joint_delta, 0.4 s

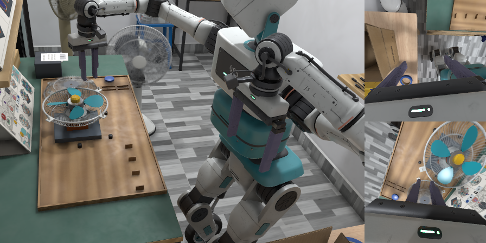R joints 110 64 -103 85 -82 96 102, 483 -422 163, 0 1 -100, 99 15 0, 32. L joints 137 67 -93 123 130 -112 64, 281 279 307, 0 0 -100, 0 -100 0, 128. Torso joints 334. Base. Camera 788 803 865, -42 -70 -58, -89 45 10

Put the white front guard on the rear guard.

R471579444550467423229500 L501498501497501498500500 T498 B500500500
